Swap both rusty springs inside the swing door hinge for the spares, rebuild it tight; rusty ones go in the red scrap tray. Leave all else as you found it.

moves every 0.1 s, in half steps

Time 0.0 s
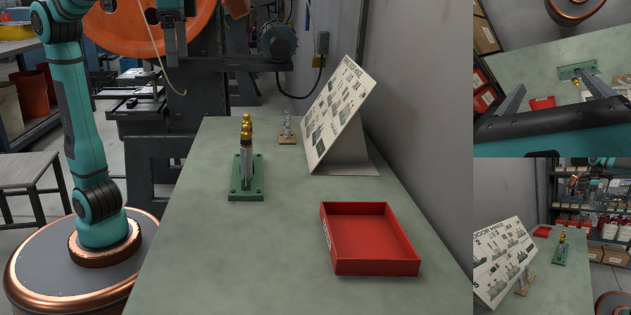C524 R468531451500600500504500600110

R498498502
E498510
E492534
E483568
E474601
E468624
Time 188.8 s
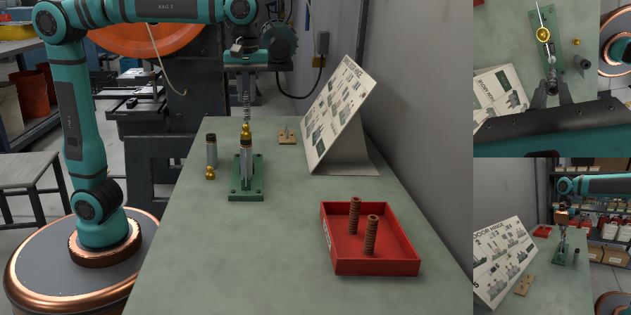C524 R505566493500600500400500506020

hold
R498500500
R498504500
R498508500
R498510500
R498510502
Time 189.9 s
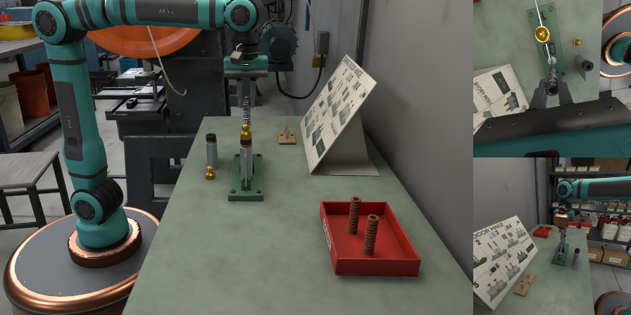C524 R505570493500600500400500506020

R498510500
R498510500
R498508500
hold
hold
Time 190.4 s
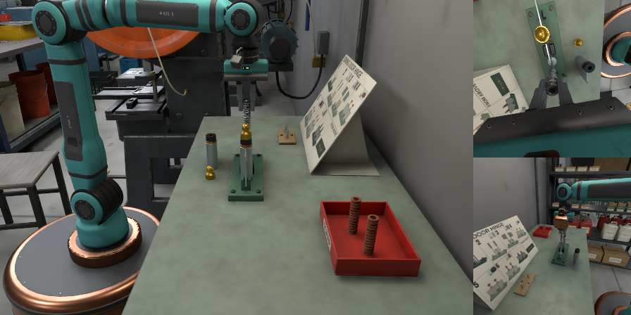C524 R505572493500600500400500506020

R498498502
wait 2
R498522502
R498550500
R498588500
R498608500
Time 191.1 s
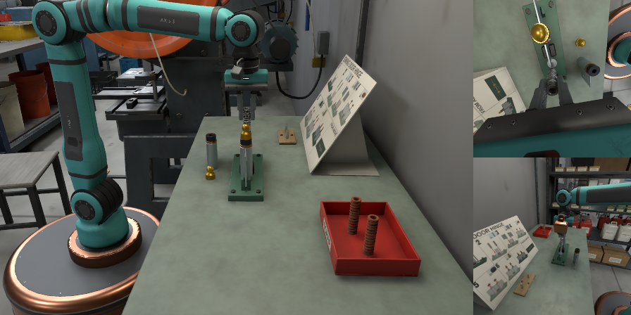C524 R505581493500600500400500506020

R498606500
R498590500
R498562500
R498540502
R498520502
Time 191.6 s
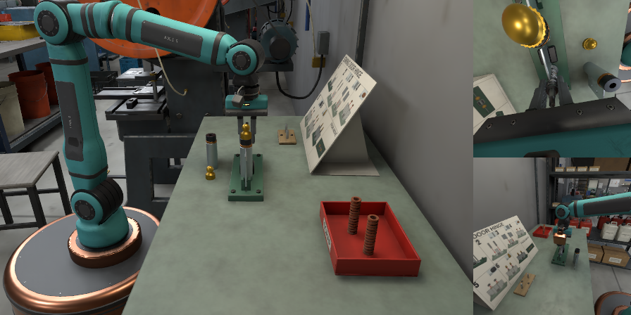C524 R505597493500600500400500506020

R498508502
hold
hold
R498498500500500500535
hold
hold
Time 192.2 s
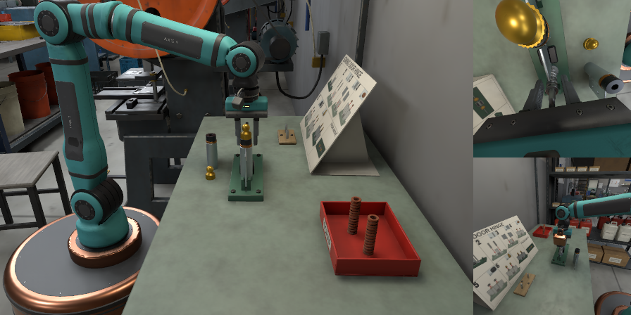C524 R505597493500600500400500506046

hold
R498494500
R498472500
R498446502
R498412502
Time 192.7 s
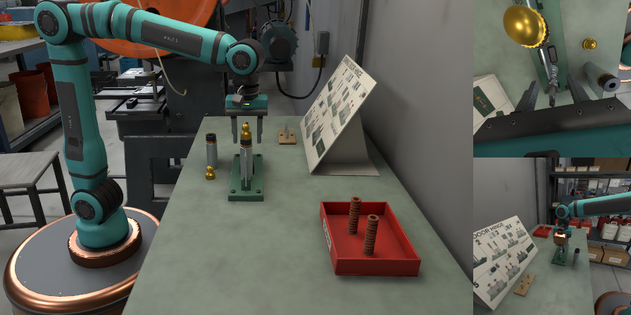C524 R505595493500600500400500506055

R494392502
R478396507
R457414513
R423444524
R398472532
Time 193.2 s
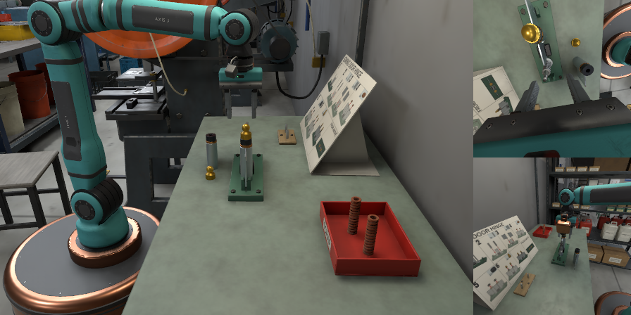C524 R500577494500600500400500506055

R382506537
R386532535
R411552527
R443558517
R470550508
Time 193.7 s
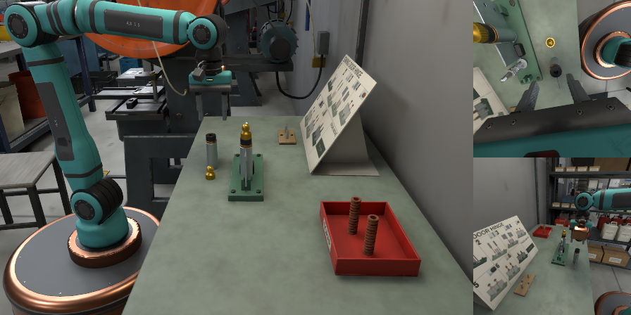C524 R480582500500600500400500506055

R488536503
R494520500
hold
hold
hold
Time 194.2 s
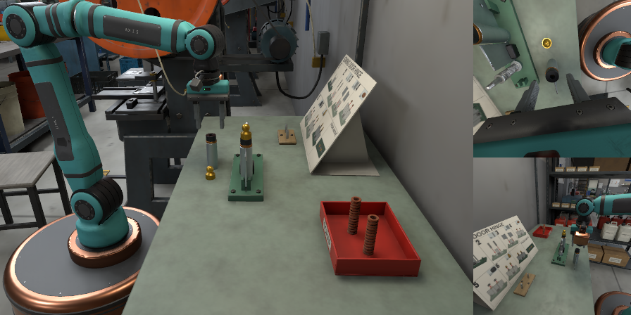C524 R479587500500600500400500506055

hold
R498526500500500500495
R498556500500498500500
R498582500
R500586500
R498572500
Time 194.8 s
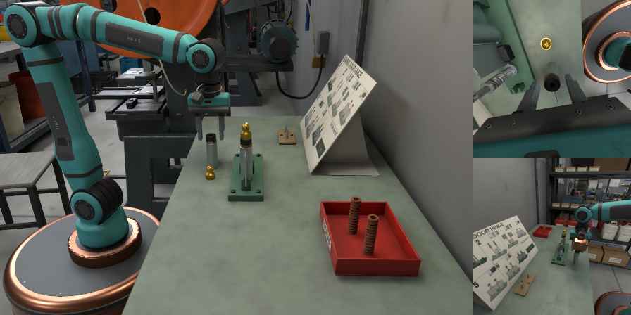C524 R479598500500600500400500505050

R498550500
R498526500
hold
hold
hold
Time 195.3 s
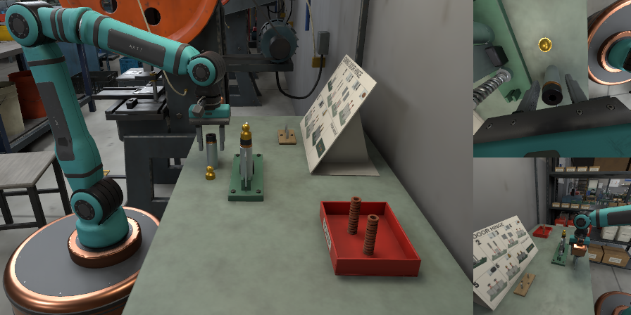C524 R479604500500600500400500505050

R498498502500500500460
R498498502500500500460
R498498500500500500460
R498498500500500500490
R498492500500500498490
R498480500500500498490
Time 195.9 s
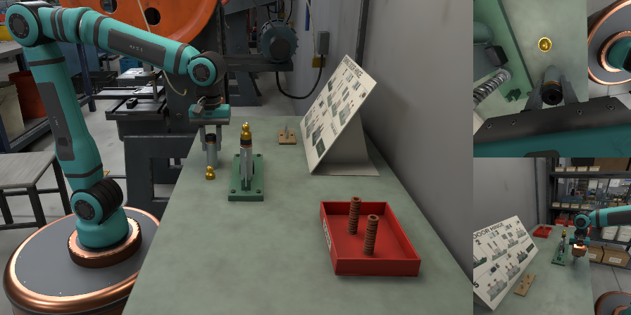C524 R479604500500600500400500505032

R498468500
R498458500
R498462500
R498472500
hold
